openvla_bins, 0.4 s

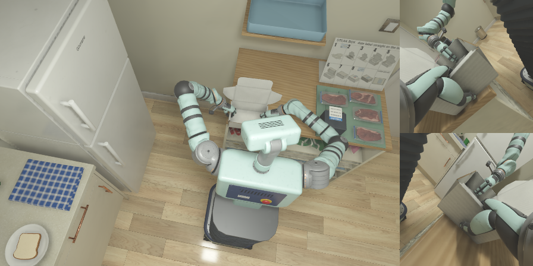R 395 -76 1533, -10 42 90, -98 -19 -2, 3, tips 13 38 102, 17 54 104, 4 55 103. L 184 -105 1552, 13 45 88, -98 -9 19, 3, tips 14 -28 104, 18 -44 105, 2 -44 104. Base. Camera 2250, -1 -44 -90

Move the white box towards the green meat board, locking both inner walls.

128 128 128 128 128 128 0 125 112 139 129 138 133 128 135 132 128 128 128 128 128 128 0 127 127 128 128 128 128 128 128 128 128 128 128
